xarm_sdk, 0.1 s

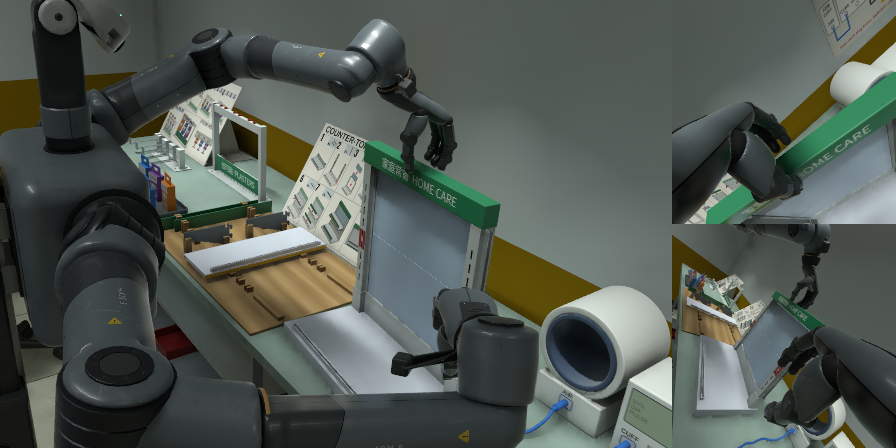R 417 -432 289, 28 41 -87, 48 73 50, 50, tips 17 13 124, 27 80 125, 6 80 125, -16 80 121. L 606 -112 412, 1 1 -100, -100 3 -1, 44, tips 17 -17 124, 26 -77 125, 6 -77 125, -15 -77 121. Base. Camera -79 -957 764, 47 78 -41, 87 -50 5
right.set_servo_cartesian([416.7, -432.3, 289.3, 150.2, 0.2, 146.6])
right.set_gripper_position(445)
right.move_thumb(16.6, 13.1, 123.8)
right.move_index(26.5, 79.7, 124.7)
right.move_middle(5.6, 80.0, 124.8)
right.move_ring(-15.5, 79.8, 121.4)
left.set_servo_cartesian([605.8, -112.4, 411.8, -179.3, 0.5, -91.8])
left.set_gripper_position(388)
left.move_thumb(17.0, -16.5, 123.8)
left.move_index(26.3, -76.9, 124.8)
left.move_middle(5.6, -76.8, 124.7)
left.move_ring(-15.3, -77.0, 121.1)
base.move(0.0, 0.0, 0.0)

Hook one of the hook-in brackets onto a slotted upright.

right.set_servo_cartesian([416.5, -432.2, 289.5, 150.2, 0.2, 146.6])
right.move_thumb(16.6, 13.2, 123.8)
right.move_index(26.6, 79.8, 124.2)
right.move_middle(5.6, 79.8, 124.8)
right.move_ring(-15.1, 80.0, 121.4)
left.set_servo_cartesian([594.0, -90.5, 437.6, -178.9, 2.1, -96.3])
left.set_gripper_position(271)
left.move_thumb(17.0, -25.5, 123.8)
left.move_index(25.3, -67.9, 124.8)
left.move_middle(5.6, -67.8, 124.7)
left.move_ring(-14.3, -68.0, 121.1)
